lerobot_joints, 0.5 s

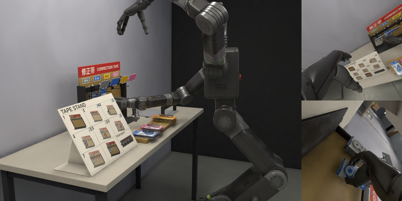R joints 44 14 -57 72 -66 -16 16, 681 -10 149, 99 -15 6, 15 99 3, 44, tips 15 16 124, 23 75 125, 6 75 125, -10 43 56, -22 42 51. L joints 7 127 32 94 121 -83 22, 370 366 567, 0 0 -100, -100 0 0, 96, tips 15 12 123, 21 -106 124, 4 -106 125, -13 -107 122, -28 -104 102. Torso joints 289. Base. Camera -78 1749 542, 26 -95 -19, -97 -26 -1
{"right_j1.pos": 44.4, "right_j2.pos": 13.8, "right_j3.pos": -56.7, "right_j4.pos": 71.6, "right_j5.pos": -66.4, "right_j6.pos": -16.5, "right_j7.pos": 16.4, "right_grip.pos": 46, "right_thumb_x.pos": 14.5, "right_thumb_y.pos": 16.4, "right_thumb_z.pos": 124.3, "right_index_x.pos": 23.5, "right_index_y.pos": 75.2, "right_index_z.pos": 125.5, "right_middle_x.pos": 6.0, "right_middle_y.pos": 75.2, "right_middle_z.pos": 125.3, "right_ring_x.pos": -10.3, "right_ring_y.pos": 42.9, "right_ring_z.pos": 55.7, "right_little_x.pos": -22.0, "right_little_y.pos": 42.2, "right_little_z.pos": 50.8, "left_j1.pos": 7.4, "left_j2.pos": 127.3, "left_j3.pos": 32.3, "left_j4.pos": 93.8, "left_j5.pos": 120.8, "left_j6.pos": -83.1, "left_j7.pos": 22.3, "left_grip.pos": 100, "left_thumb_x.pos": 15.0, "left_thumb_y.pos": 12.0, "left_thumb_z.pos": 123.1, "left_index_x.pos": 21.1, "left_index_y.pos": -105.6, "left_index_z.pos": 124.2, "left_middle_x.pos": 4.0, "left_middle_y.pos": -106.2, "left_middle_z.pos": 125.3, "left_ring_x.pos": -12.6, "left_ring_y.pos": -106.9, "left_ring_z.pos": 121.5, "left_little_x.pos": -28.2, "left_little_y.pos": -104.4, "left_little_z.pos": 102.2, "t1.pos": 289.3, "forward.pos": 0.0, "left.pos": 0.0, "turn_left.pos": 0.0}

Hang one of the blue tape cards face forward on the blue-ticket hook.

{"right_j1.pos": 44.4, "right_j2.pos": 13.8, "right_j3.pos": -56.7, "right_j4.pos": 71.6, "right_j5.pos": -66.3, "right_j6.pos": -16.5, "right_j7.pos": 16.3, "right_grip.pos": 52, "right_thumb_x.pos": 14.5, "right_thumb_y.pos": 12.3, "right_thumb_z.pos": 124.4, "right_index_x.pos": 23.7, "right_index_y.pos": 78.7, "right_index_z.pos": 125.4, "right_middle_x.pos": 6.0, "right_middle_y.pos": 78.1, "right_middle_z.pos": 125.3, "right_ring_x.pos": -10.6, "right_ring_y.pos": 43.2, "right_ring_z.pos": 55.6, "right_little_x.pos": -21.3, "right_little_y.pos": 41.4, "right_little_z.pos": 51.4, "left_j1.pos": 7.4, "left_j2.pos": 127.3, "left_j3.pos": 32.3, "left_j4.pos": 93.8, "left_j5.pos": 120.8, "left_j6.pos": -83.1, "left_j7.pos": 22.3, "left_grip.pos": 100, "left_thumb_x.pos": 15.0, "left_thumb_y.pos": 12.0, "left_thumb_z.pos": 123.1, "left_index_x.pos": 21.1, "left_index_y.pos": -105.6, "left_index_z.pos": 124.2, "left_middle_x.pos": 4.0, "left_middle_y.pos": -106.2, "left_middle_z.pos": 125.3, "left_ring_x.pos": -12.6, "left_ring_y.pos": -106.9, "left_ring_z.pos": 121.5, "left_little_x.pos": -28.2, "left_little_y.pos": -104.4, "left_little_z.pos": 102.2, "t1.pos": 289.4, "forward.pos": 0.1, "left.pos": 0.0, "turn_left.pos": 0.0}
